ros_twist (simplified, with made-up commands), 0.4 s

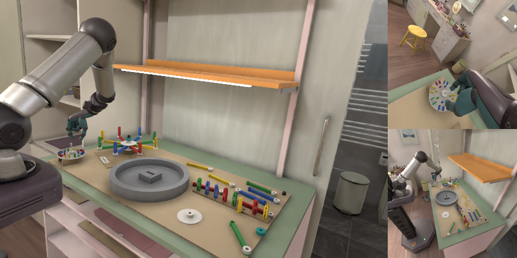R 463 289 128, -3 6 -100, -38 92 7, 14, tips 15 27 124, 15 68 125, 6 44 74, -9 41 66, -21 39 60. Base. Camera -212 -633 483, 86 45 -26, 48 -87 8

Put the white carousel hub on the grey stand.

twist: {linear: {x: -0.005, y: 0.040, z: -0.023}, angular: {x: 0.01, y: 0.00, z: 0.16}}
gripper: {position: 0.014}
thumb: {thumb_x: 0.000, thumb_y: 0.000, thumb_z: 0.000}
index: {index_x: 0.000, index_y: 0.000, index_z: 0.000}
middle: {middle_x: 0.000, middle_y: 0.000, middle_z: 0.000}
ring: {ring_x: 0.000, ring_y: 0.000, ring_z: 0.000}
little: {little_x: 0.000, little_y: 0.000, little_z: 0.000}
cmd_vel: {linear: {x: 0.000, y: 0.000}, angular: {z: 0.000}}
